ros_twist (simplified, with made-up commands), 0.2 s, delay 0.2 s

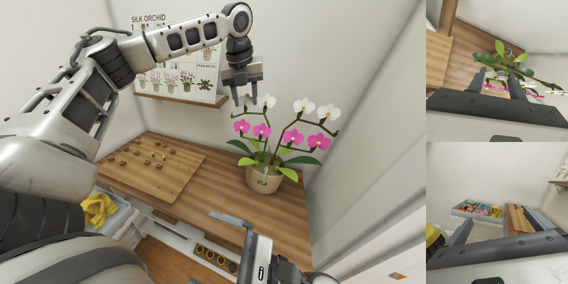R 201 125 180, -24 97 2, 88 21 42, 110. L 553 211 364, 32 -12 -94, 28 -93 22, 46. Base. Head 33 35. Camera 113 49 521, 68 45 -57, 55 -83 0

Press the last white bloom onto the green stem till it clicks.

right_twist: {linear: {x: 0.000, y: 0.000, z: 0.000}, angular: {x: 0.00, y: 0.00, z: 0.00}}
right_gripper: {position: 0.110}
left_twist: {linear: {x: -0.001, y: 0.000, z: 0.010}, angular: {x: 0.00, y: 0.00, z: 0.00}}
left_gripper: {position: 0.036}
cmd_vel: {linear: {x: 0.000, y: 0.000}, angular: {z: 0.00}}
head: {pan: 0.00, tilt: 0.00}
